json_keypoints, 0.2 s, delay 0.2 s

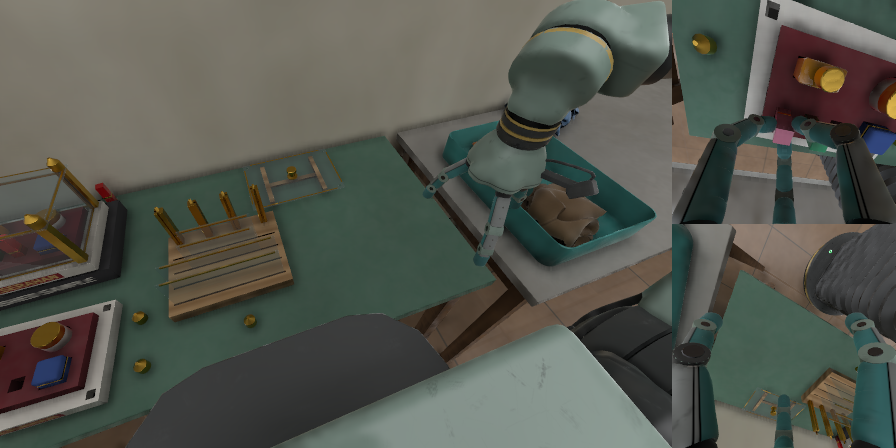R 299 -340 274, 0 0 -100, 0 100 0, 142, tips 0 -82 147, 71 41 147, -71 41 147. L 384 564 96, 2 -2 -100, 67 -74 3, 20, tips 0 19 146, 16 -9 146, -15 -8 146. Base. Camera 93 -26 635, 58 -21 -79, -34 -94 0
{"right": {"points": [299.4, -340.1, 394.2, 299.1, -421.0, 274.1, 299.1, -258.9, 274.2], "thumb": [0.0, -81.9, 146.7], "index": [70.7, 40.8, 146.7], "middle": [-70.8, 40.8, 146.7]}, "left": {"points": [381.3, 567.0, 215.5, 397.1, 549.7, 96.1, 370.2, 579.2, 95.0], "thumb": [0.0, 19.0, 146.1], "index": [15.7, -8.7, 145.8], "middle": [-15.0, -8.0, 145.7]}, "base": [0.0, 0.0, 0.000]}

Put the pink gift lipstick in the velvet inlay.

{"right": {"points": [299.3, -340.1, 394.1, 299.2, -421.0, 274.1, 299.2, -258.9, 274.2], "thumb": [0.0, -81.8, 146.7], "index": [70.7, 40.7, 146.8], "middle": [-70.7, 40.7, 146.8]}, "left": {"points": [381.1, 567.2, 215.1, 399.9, 546.6, 95.9, 367.1, 582.6, 94.4], "thumb": [0.0, 22.9, 146.2], "index": [19.2, -11.0, 145.9], "middle": [-18.6, -10.3, 145.8]}}
